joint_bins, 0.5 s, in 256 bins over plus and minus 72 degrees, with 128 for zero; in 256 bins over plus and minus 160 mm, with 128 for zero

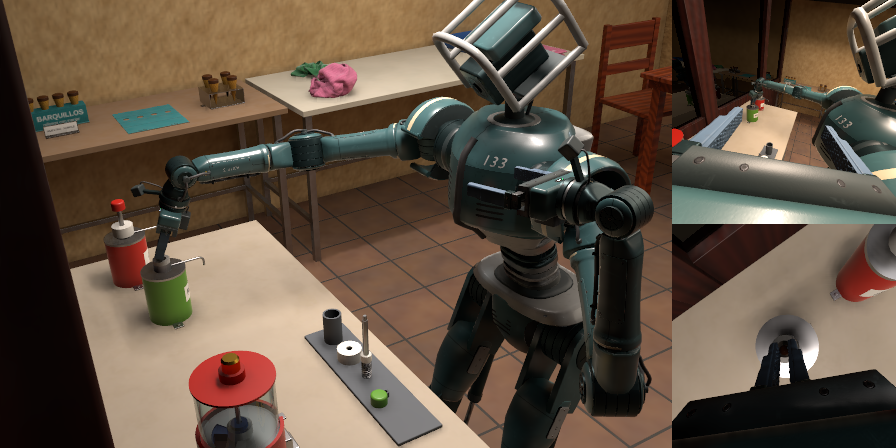R joints 76 44 -67 45 -113 72 19, 653 -486 974, 35 -12 -93, -33 -94 0, 13. L joints 31 39 42 137 -50 88 -3, 243 216 1300, 24 -97 -7, -97 -23 -8, 110. Torso joints 433. Base. Camera 935 1022 1751, -40 -80 -44, -88 47 -5

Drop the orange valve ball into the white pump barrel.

128 128 128 128 128 128 128 57 128 128 128 128 128 128 128 255 128 128 128 128
